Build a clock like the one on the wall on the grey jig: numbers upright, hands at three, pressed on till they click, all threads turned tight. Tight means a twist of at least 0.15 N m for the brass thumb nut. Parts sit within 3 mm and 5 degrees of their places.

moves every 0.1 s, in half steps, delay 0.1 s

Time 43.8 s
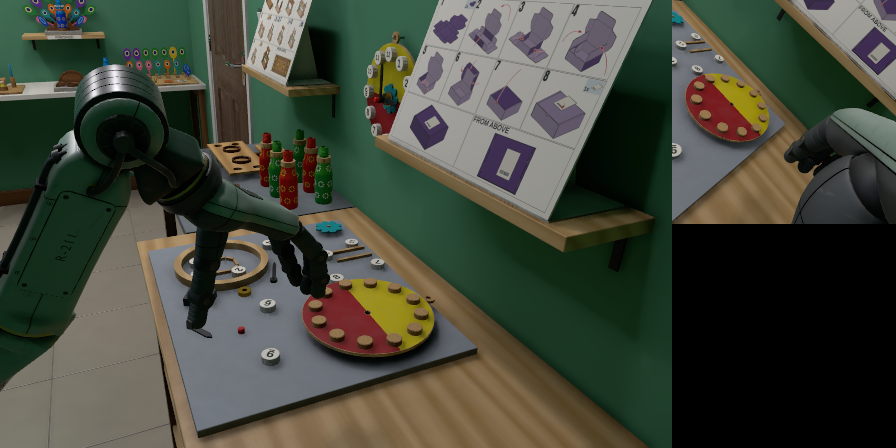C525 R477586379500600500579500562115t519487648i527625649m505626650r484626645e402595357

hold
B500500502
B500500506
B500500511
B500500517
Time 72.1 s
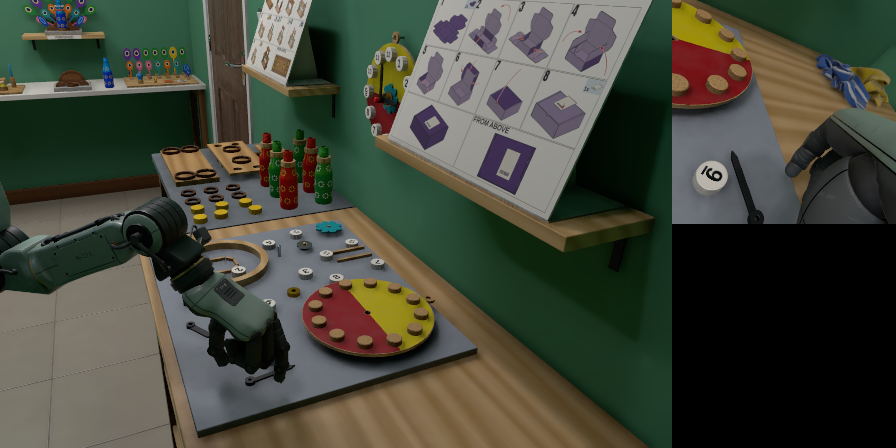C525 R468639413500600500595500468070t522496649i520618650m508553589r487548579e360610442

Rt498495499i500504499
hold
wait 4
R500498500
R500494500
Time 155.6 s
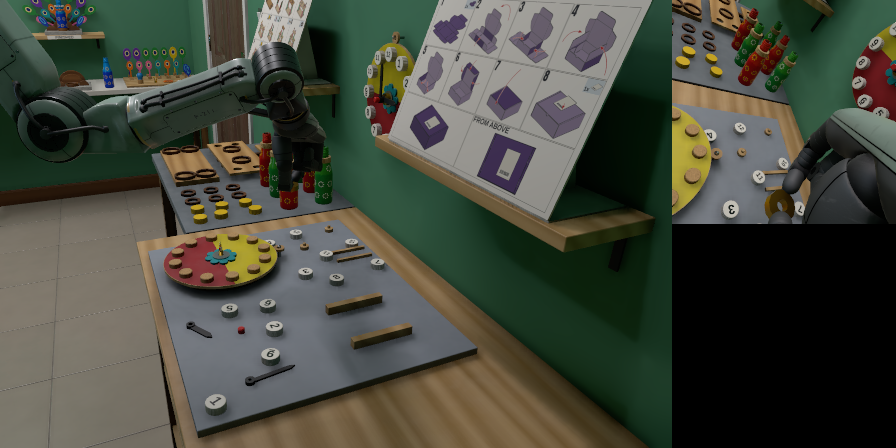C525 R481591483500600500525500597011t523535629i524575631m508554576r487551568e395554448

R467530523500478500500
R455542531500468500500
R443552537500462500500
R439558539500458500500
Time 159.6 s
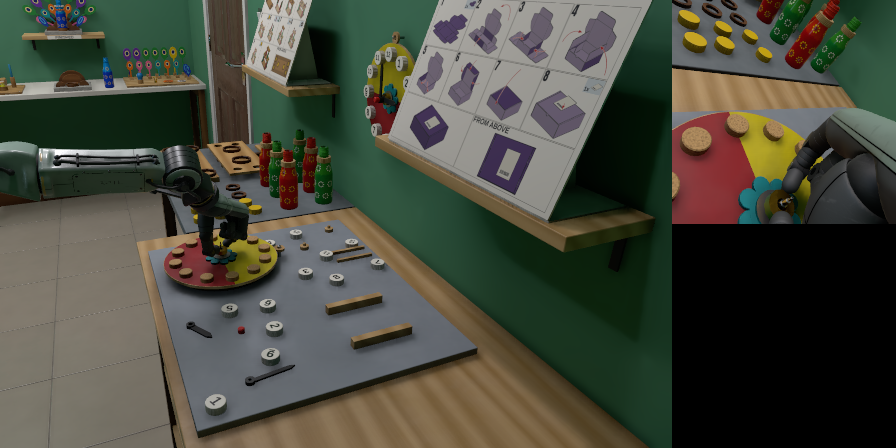C525 R439640510500600500551500586011t522535629i524575631m508554576r487551568e352566448

R498502499498546499500
R498502499498544499500
R498502499501544498500
R498502499501542498500
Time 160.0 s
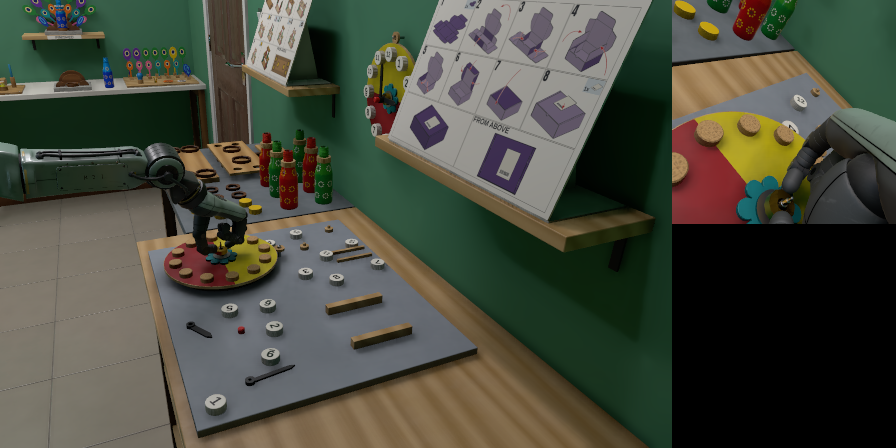C525 R439640510500600500578500563010t522535628i524575631m508554576r487551568e346566446

R500502500500542500500
R500502500500542500500
R497502500500544500500
R497502500498546499500
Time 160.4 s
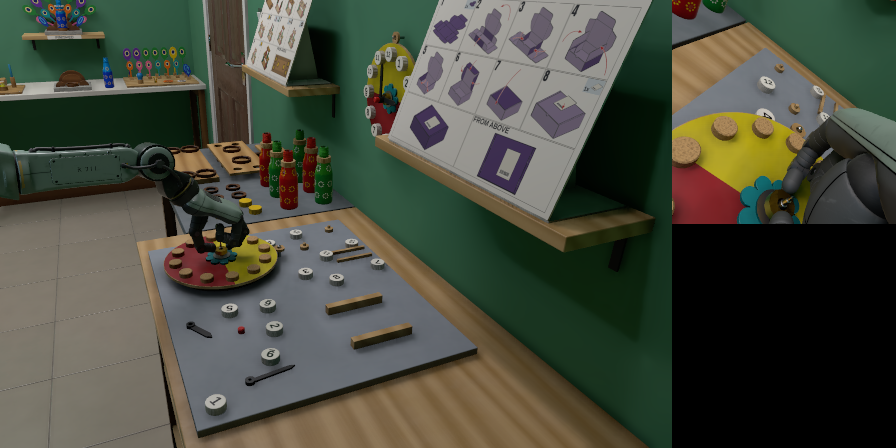C525 R439640509500600501594500535010t522535628i524575631m508554576r487551568e345566444

R499502502497546500500
R500500500499546502500
R498500499500552500500
R497500500500556500500
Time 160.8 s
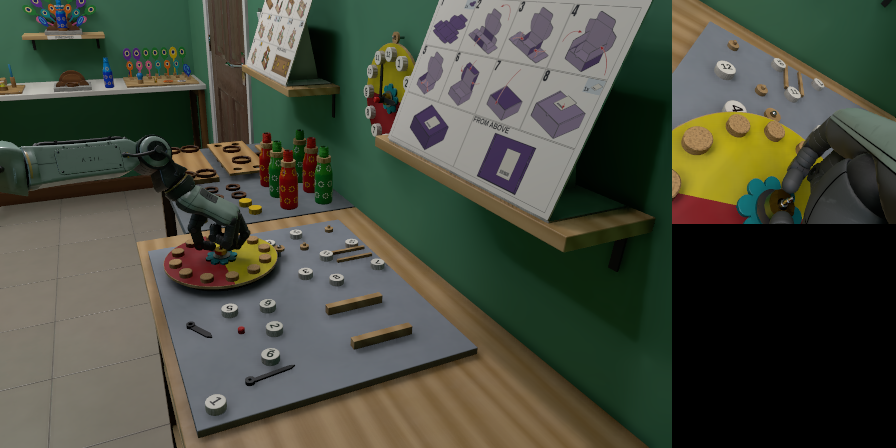C525 R439640509500600500600500495010t522535628i524575631m508554576r487551568e348566447

R497500500500560500500
R497502500500566500500
R497502500499574502500
R499502502499580502500
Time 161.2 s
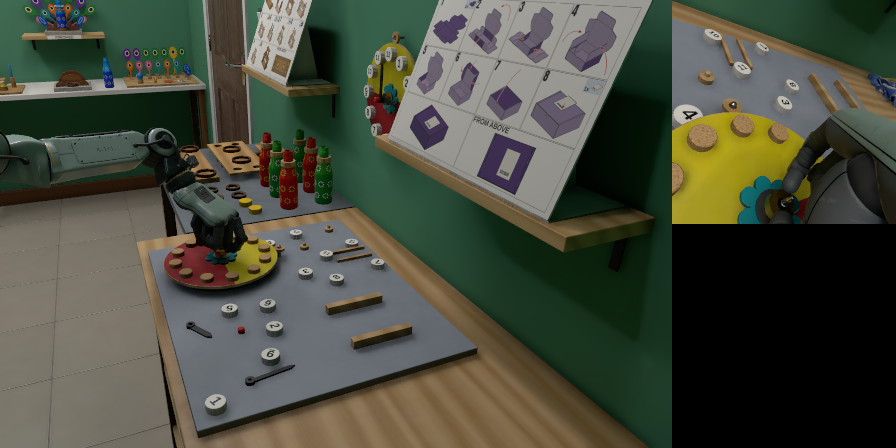C525 R438640509501600501585500447010t522535628i524575631m508554576r487551568e356565456

R498502503499584502500
R498502503500586503500
R498502503500588503500
R498500503500588503500
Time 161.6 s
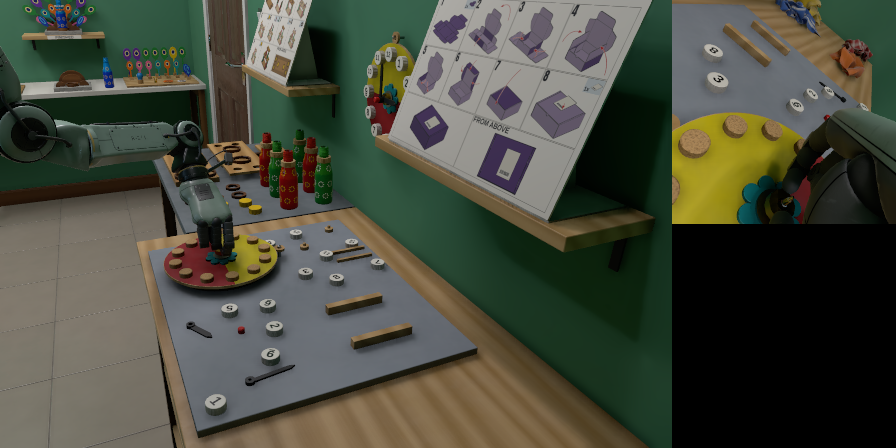C525 R438640510501600501543500410010t522535628i524576631m508554576r487551568e365562469

R498500503500588503500t502505498
R499502504500588503500
R500500503500586503500
R500500503502558504500
